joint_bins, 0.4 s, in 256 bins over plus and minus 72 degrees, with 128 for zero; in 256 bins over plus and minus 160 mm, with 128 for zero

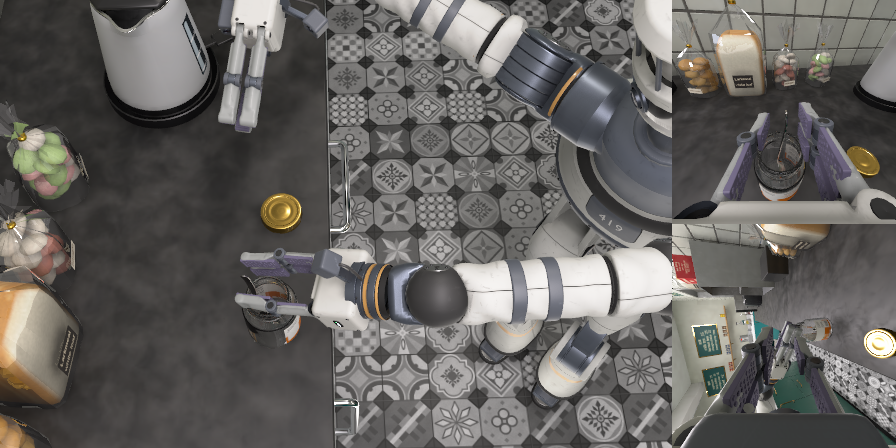R joints 152 79 92 85 -60 -70 71, 457 -385 221, 78 51 -36, -30 -21 -93, 26. L joints 142 -17 49 39 7 -27 142, 581 -245 132, 46 -81 -36, -86 -51 5, 35. Torso joints 403. Camera 779 98 1024, -32 -33 -89, -69 72 -2

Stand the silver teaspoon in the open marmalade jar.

128 128 128 128 128 128 128 55 139 140 130 149 130 133 127 74 128
